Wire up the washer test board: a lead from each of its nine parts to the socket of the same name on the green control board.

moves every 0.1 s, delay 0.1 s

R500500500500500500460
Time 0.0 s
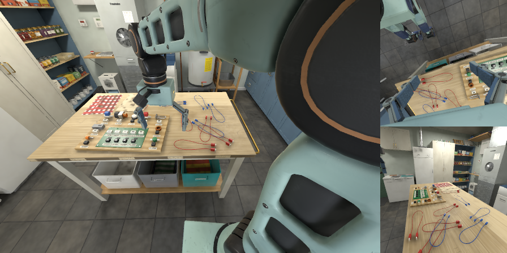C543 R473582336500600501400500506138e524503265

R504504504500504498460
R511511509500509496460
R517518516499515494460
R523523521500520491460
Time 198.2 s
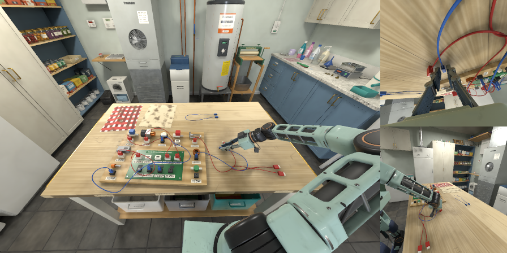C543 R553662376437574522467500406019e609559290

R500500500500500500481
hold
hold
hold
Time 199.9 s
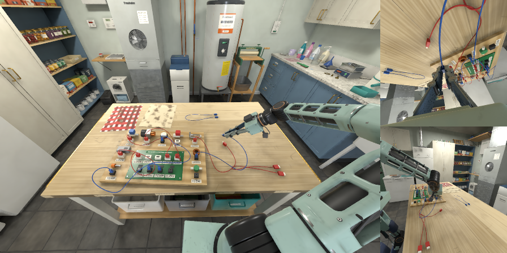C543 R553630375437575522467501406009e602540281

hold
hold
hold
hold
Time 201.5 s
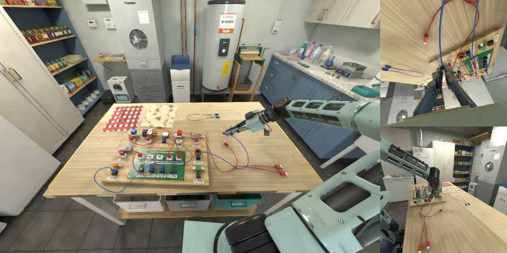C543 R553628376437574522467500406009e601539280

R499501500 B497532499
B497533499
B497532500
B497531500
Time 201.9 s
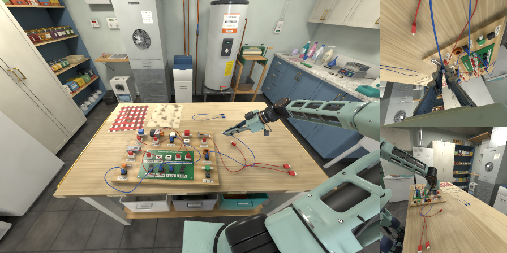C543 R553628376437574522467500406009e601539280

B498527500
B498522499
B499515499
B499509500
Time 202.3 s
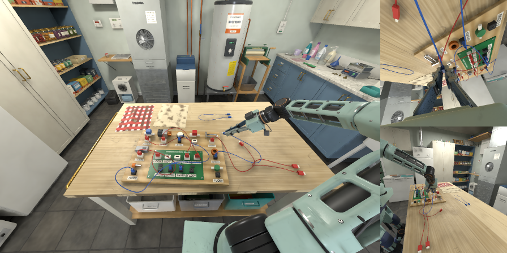C543 R553628376437575522467500406009e601539280

hold
hold
hold
hold
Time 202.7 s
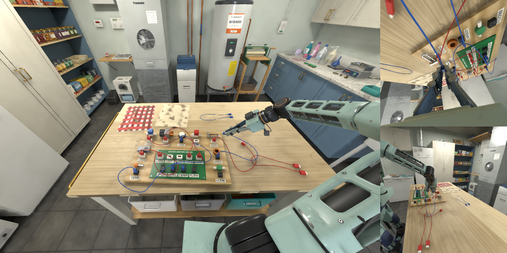C543 R553628376437574522467500406009e601539280

hold
R487499494500499494500
R473498488499499487500
R460497483498498481500
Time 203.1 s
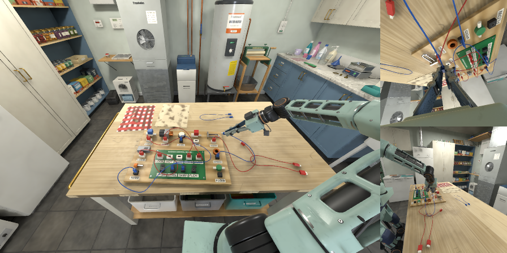C543 R551628375439576522468501405009e598537280

R453498480497498478500
R450499478497497476500
R448499477497496476500
R449499478496497477500e431474504
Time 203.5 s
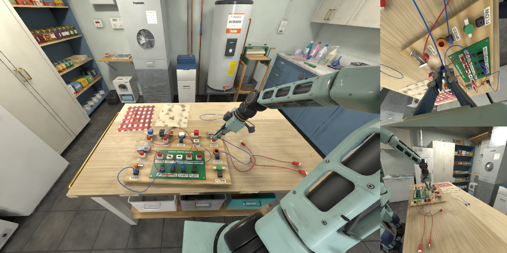C543 R532627366465592518472508404009e572516282

R453499480496497478500e445487506
R454500480496497478500e454494512
R453500481496497479500
R452500480496497479500
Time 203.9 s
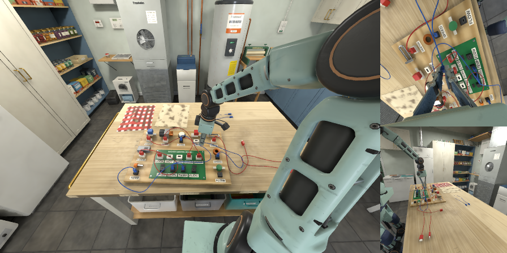C543 R511627357498599512480511403009e547508285

R451502479495497478500
R448502478495497477500
R447502478495497476500
R447502477494497476500
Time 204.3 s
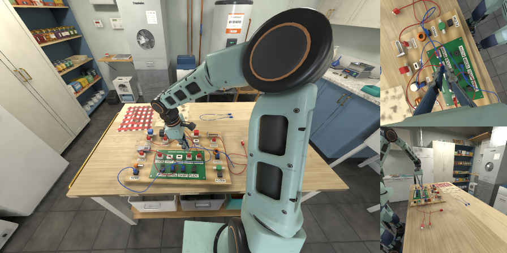C543 R490627349530595506488510401009e529515300

R446503476493497476500
R449507478493497477500e427556523
R455513480493497478500
R466521484495498482500
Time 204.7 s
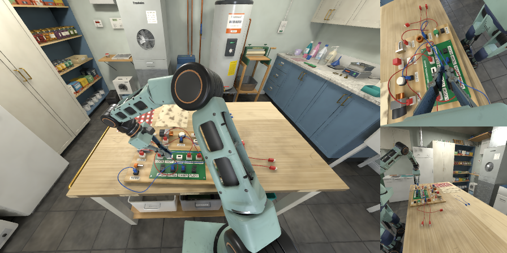C543 R467628339562578500494504400009e498536314

R482528490497499491500
R496528496
R501520500
R500511500
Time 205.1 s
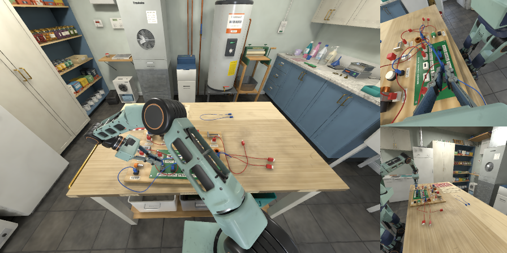C543 R457638335575566497496500400009e481553316

hold
hold
hold
hold
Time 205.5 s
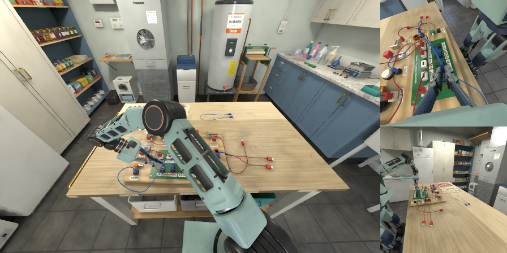C543 R457641335574567497496500400009e481554316

R498503502
R496506503500499501500
R495508504
R496508503501500501500
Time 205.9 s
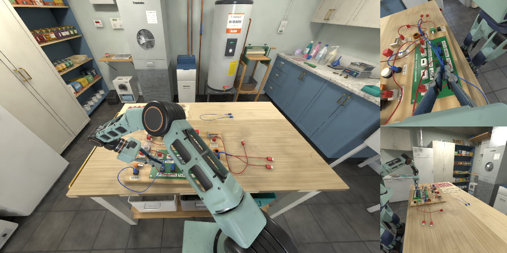C543 R456643336574568498497500400009e480555316

R498509502501500501500
R499508502500500501500
R499507501
R499506501
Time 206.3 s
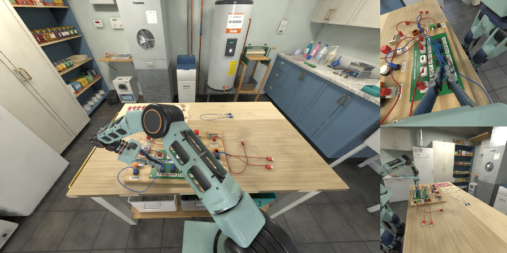C543 R455646337573569498497500400009e479558317

R500505500
R500504500
R500506500
R500507500
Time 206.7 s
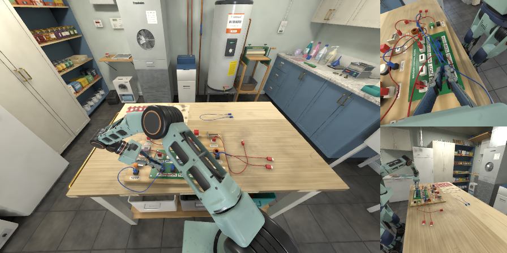C543 R455648337573569498497500400009e479559317

R500509500
R500512500
R500514500
R500513500
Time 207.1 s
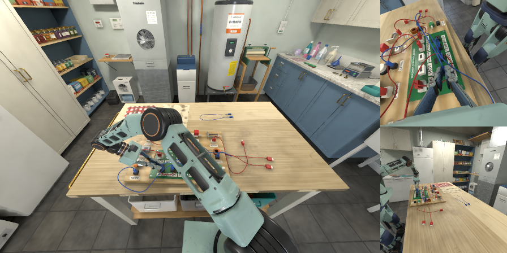C543 R455650337574568498497500400009e477561318

hold
hold
R500508500
R500504500
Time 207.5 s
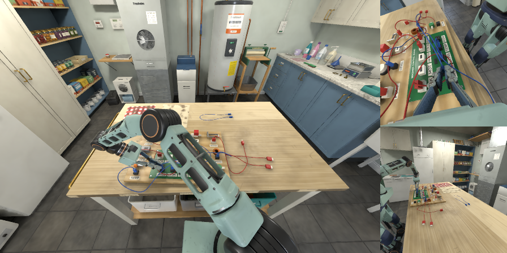C543 R455650337574567498497501400009e476562318

R500503500
hold
hold
R500500500500500500500
hold
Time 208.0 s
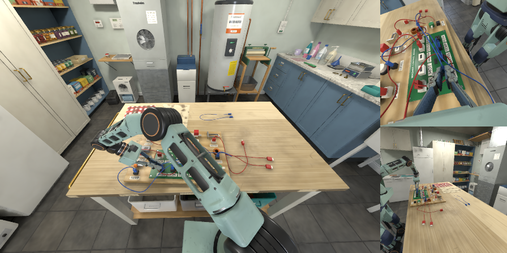C543 R455650337573568498497500400009e477560317

hold
hold
R500500500500500500512
hold
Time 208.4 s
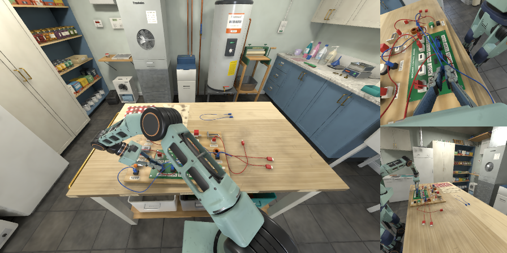C543 R455650337573568498497501400009e478560317

hold
hold
R498499500
R490491501500500501500
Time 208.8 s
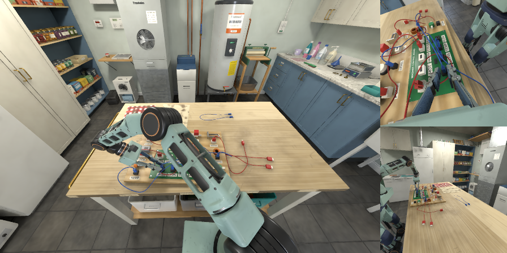C543 R455650337573568498497501400021e478560317

R482481501
R482464501501501501500
R489452501503503500500e497478483
R508458502509509500500
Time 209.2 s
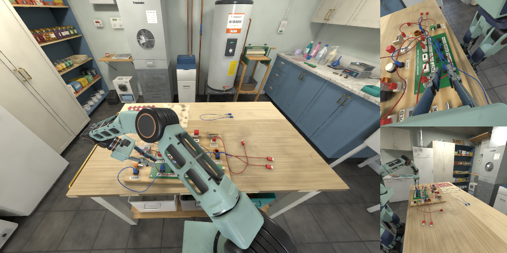C543 R449638337572569498496501400021e476559314

R527474504515515500515
R540488506517518500500
R544496506517518499500
R545500505517519499500
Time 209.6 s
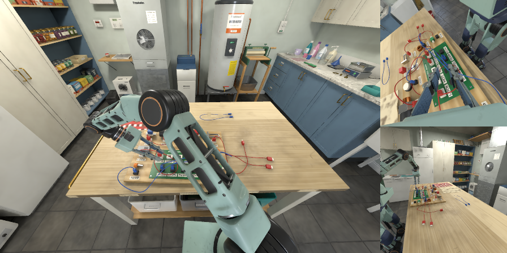C543 R461628339572570497474523406033e483544311

R545500506518519500500
R545499506518518500500
R544499505517518499500
R544500505517519499500
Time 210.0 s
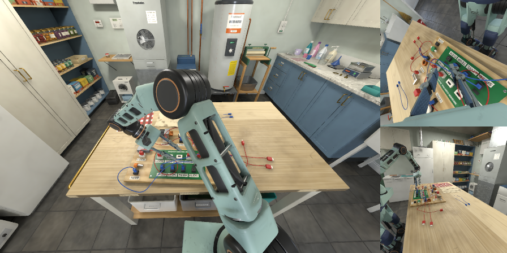C543 R481628341571571496450546426036e494532308

R545500506517519499500
R545499506517518499500
R545499506517518499500
R544499505517518499500
